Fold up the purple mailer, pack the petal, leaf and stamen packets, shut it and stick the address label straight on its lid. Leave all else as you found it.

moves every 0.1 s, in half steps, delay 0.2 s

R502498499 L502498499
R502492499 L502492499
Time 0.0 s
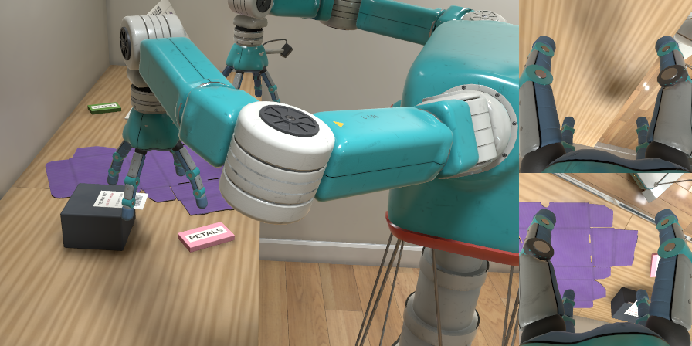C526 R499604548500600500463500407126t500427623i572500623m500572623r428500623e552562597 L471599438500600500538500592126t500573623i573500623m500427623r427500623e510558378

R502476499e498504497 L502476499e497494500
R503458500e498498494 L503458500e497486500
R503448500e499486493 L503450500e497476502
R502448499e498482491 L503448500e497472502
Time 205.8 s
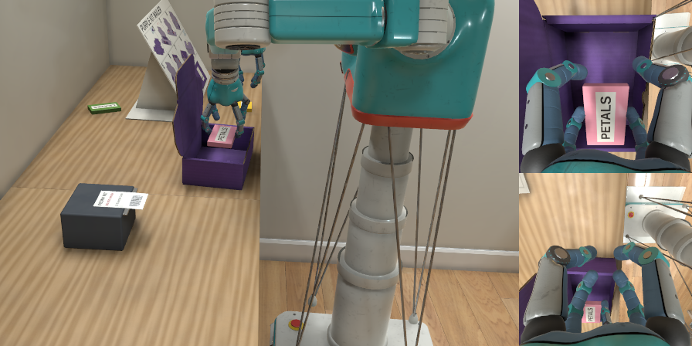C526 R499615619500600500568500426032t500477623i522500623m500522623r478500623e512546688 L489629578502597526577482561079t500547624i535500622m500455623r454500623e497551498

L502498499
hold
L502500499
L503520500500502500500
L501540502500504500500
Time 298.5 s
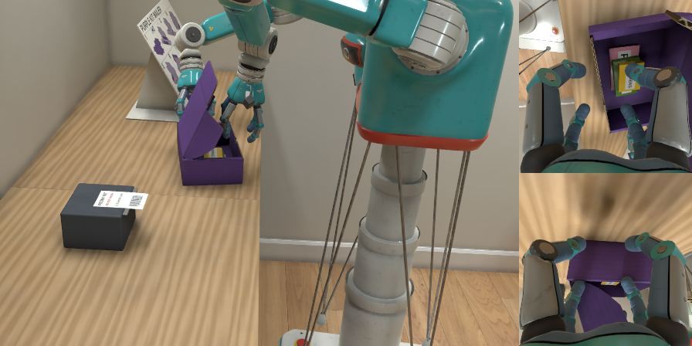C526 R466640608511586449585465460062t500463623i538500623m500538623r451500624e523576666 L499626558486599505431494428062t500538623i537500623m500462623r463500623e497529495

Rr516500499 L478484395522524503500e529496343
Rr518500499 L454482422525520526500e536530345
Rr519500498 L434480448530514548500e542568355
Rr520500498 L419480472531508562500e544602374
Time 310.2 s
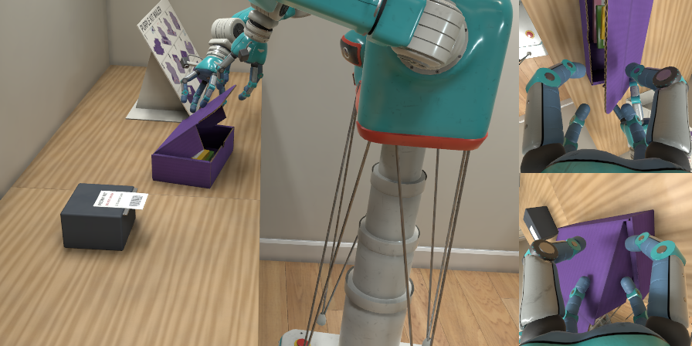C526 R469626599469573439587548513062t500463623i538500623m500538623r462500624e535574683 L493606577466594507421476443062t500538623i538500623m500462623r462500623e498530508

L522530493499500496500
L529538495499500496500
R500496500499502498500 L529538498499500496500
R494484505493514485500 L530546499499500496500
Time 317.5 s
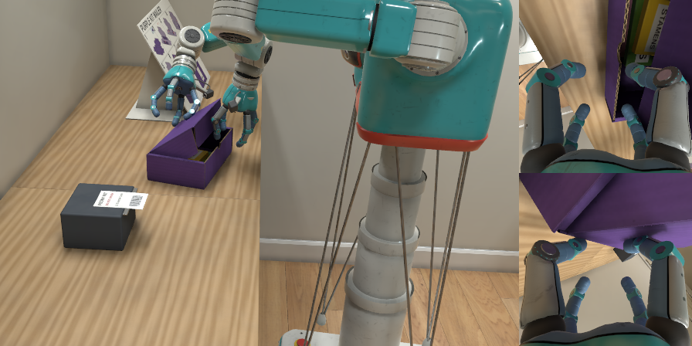C526 R454629590487563423492422438061t500464623i535500622m500538623r463500623e523579664 L493635577481598504417486445062t500538623i538500623m500462623r462500623e496550510

R506504498512494506500i506500501 L504502499504500518500
R506504498514494504500 L503502500504500518500
R506506498514494504500i507500501 L504502502505500519500
R506506498514494504500 L506504501505500519500
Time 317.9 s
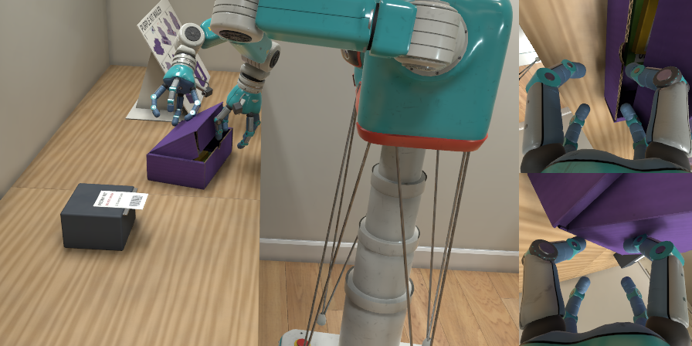C526 R455629589488568428498427432062t500463623i535500623m500538623r463500623e522577663 L493636576471596506419479445062t500538623i538500623m500462623r463500623e497550512

R506506498514494504500i508500502 L504504499504500518500
R506508498515492503500 L504502499502498516500
Ri509500502 L503500500503498510500r496500501
hold
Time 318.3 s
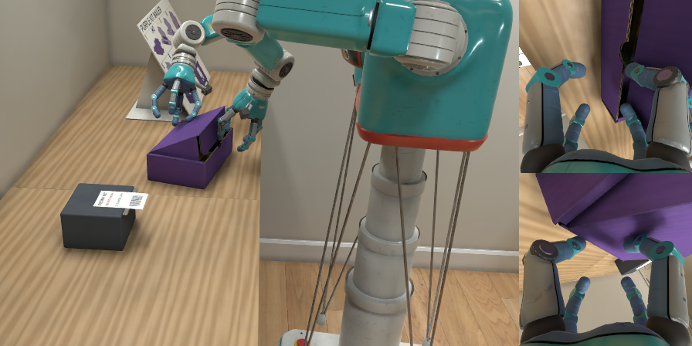C526 R455630588489574434502434425062t500463623i536500623m500538623r463500623e520573662 L494637576458590509423470444062t500538623i538500623m500462623r463500623e497550514

Ri510500501 L500498500500500500500
hold
R504504502504500502500 Lr495500500
R503506500510498503500i511500501 L499500498500502500500
R501508502517498502500 L499502498500504500500r494500500
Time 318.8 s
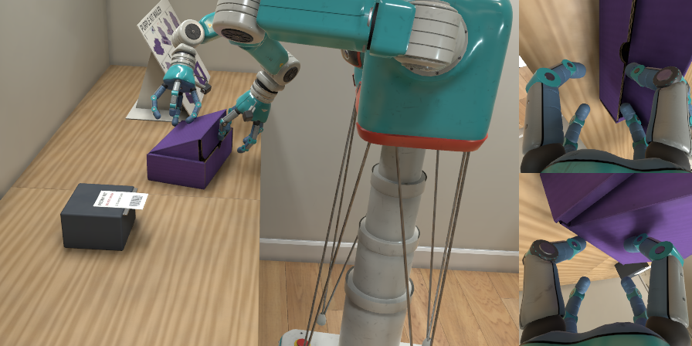C526 R455630588490576436503436424062t500463623i536500623m500538623r463500623e520573661 L494638576455589509424468444062t500538623i538500623m500462623r464500623e497551515

R503510500521496501500i511500501 L499504498501504502500e497514490
R504510499518494501500 L499504498501502504500e498524491
R504512502516494500500 L500502500501500504500e498522491
R504512502516496500500 L503498500e498518491
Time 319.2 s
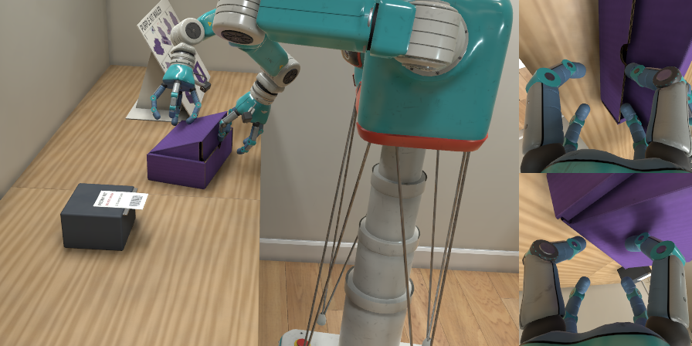C526 R455630588490582444505444417062t500463623i537500623m500538623r463500623e517569658 L494639576455589511423467446062t500538623i538500623m500462623r462500623e497553513

R504510502513498500500 L509494498e498514491
R502508503508498501500i511500501 L513488497499498498500e497514487
R502508503506498501500 L519476495498500494500e496512482
R504506502506498501500i509500501 L521466494498500491500
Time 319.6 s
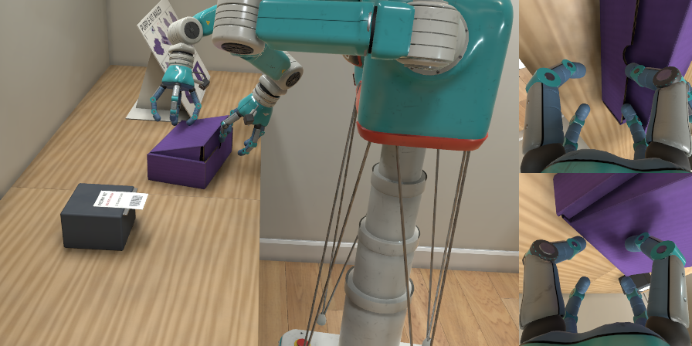C526 R455631587492586450507451413062t500463623i538500623m500538623r463500623e516567656 L495638576453588511423466446062t500538623i538500623m500462623r461500623e497557511

R503504500506498501500 L510456497499500488500r500500501
R503502500506498501500i504500501 L498450501497500487500r503500500
R503502500504498502500 L497464502r504500500
Ri503500501
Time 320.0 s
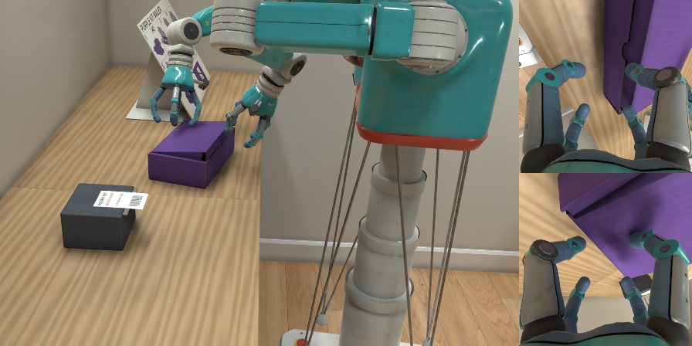C526 R455632587493588453508454412062t500463623i542500623m500538623r463500623e515566654 L498631575460591510421471446062t500538623i538500623m500462623r458500624e495553507

Ri502500501
Ri501500501
Ri501500501 L499498498499500498500
Ri500500501 L483502495499502496500
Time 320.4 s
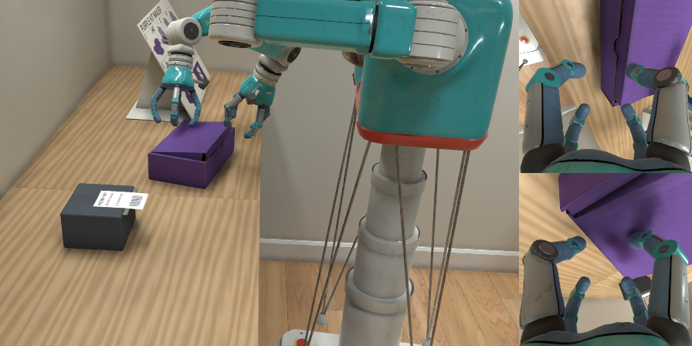C526 R456632587493588454508454411062t500463623i542500624m500538623r463500623e515566654 L498628575462592509420472446062t500538623i538500623m500462623r462500623e495552507

L470506491498504494500
Ri499500500 L469514489498502494500
L473522491499500496500
Ri498500499 L485526494
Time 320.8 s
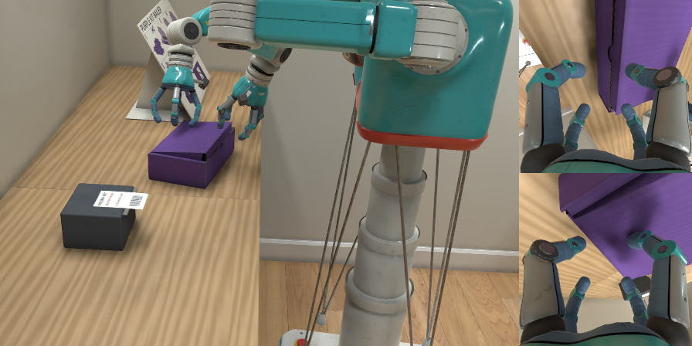C526 R456632587493588454508454411062t500463623i541500624m500538623r463500623e515566654 L493630574466593509418475448062t500538623i538500623m500462623r462500623e495553504

R500502503i497500499 L495528497
L500524500
Ri498500500 L502524499
L502522499e502512506
